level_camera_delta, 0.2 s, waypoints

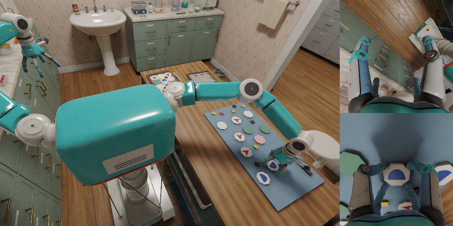R 567 741 357, 0 100 0, -100 0 5, 59, tips 0 -36 123, 37 0 123, 0 37 123, -37 0 123. L -630 494 736, 0 100 0, 91 0 41, 126, tips 0 73 123, 73 0 123, 0 -73 123, -73 0 123. Base. Camera 768, 4 74 68, 100 -6 0

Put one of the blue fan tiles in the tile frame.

R500500500500500500480t500511500i488500500m500488500r512500500 L500500500 B500500500
